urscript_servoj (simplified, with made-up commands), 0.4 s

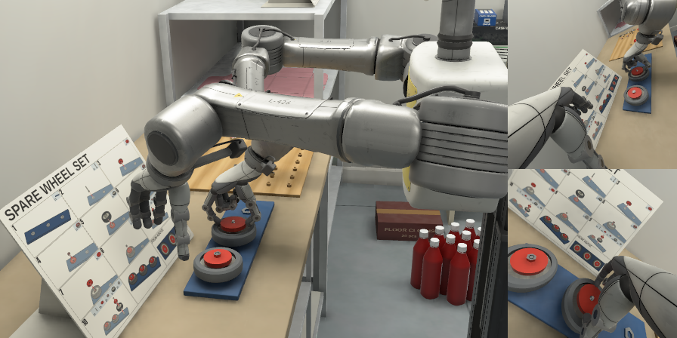R joints 93 23 -83 107 -123 87 -73, 491 96 58, -4 2 -100, 100 -1 -4, 35, tips 14 16 126, 16 85 126, 7 48 72, -11 46 63. L joints 57 112 -51 120 124 -51 -23, 501 444 231, 0 0 -100, -71 70 0, 104, tips 9 10 133, 25 -112 135, 6 -113 135, -11 -113 131. Torso joints 652. Base. Camera 186 1227 708, 20 -89 -41, -98 -20 -4
right: servoj([1.6202, 0.3977, -1.4527, 1.8705, -2.1486, 1.5217, -1.2672])
right: rq_move(170)
right: set_thumb([0.014, 0.016, 0.126])
right: set_index([0.016, 0.085, 0.126])
right: set_middle([0.007, 0.048, 0.072])
right: set_ring([-0.011, 0.046, 0.063])
left: servoj([0.9964, 1.9465, -0.8858, 2.1023, 2.1620, -0.8923, -0.3937])
left: rq_move(0)
left: set_thumb([0.009, 0.010, 0.133])
left: set_index([0.025, -0.112, 0.135])
left: set_middle([0.006, -0.113, 0.135])
left: set_ring([-0.011, -0.113, 0.131])
set_torso([0.652])
set_base([0.000, 0.000, 0.0000])

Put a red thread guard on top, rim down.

right: servoj([1.6337, 0.4049, -1.4411, 1.8752, -2.1306, 1.5296, -1.2706])
right: rq_move(163)
right: set_thumb([0.013, 0.014, 0.127])
right: set_index([0.016, 0.089, 0.129])
set_base([0.000, 0.000, -0.0002])
